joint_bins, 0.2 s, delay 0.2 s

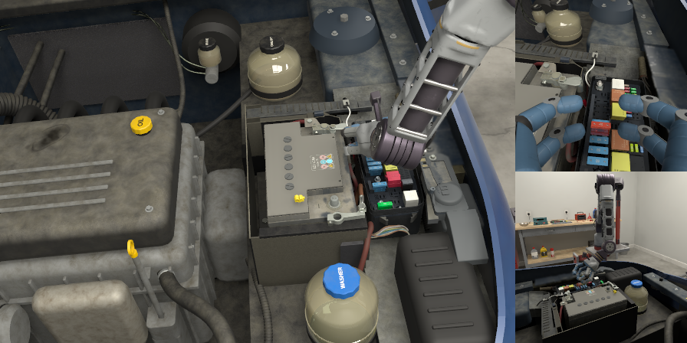R joints 22 42 120 82 -47 61, 729 -371 36, 2 -79 -61, -99 -9 9, 38, tips 18 -27 131, 18 27 131, -18 27 130, -18 -27 130. Torso joints 388. Camera 923 535 889, 5 -70 -72, -99 4 -11

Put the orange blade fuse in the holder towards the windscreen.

136 121 127 138 152 89 76 128 128 128 128 128 128 128 128 128 128 128 128 128
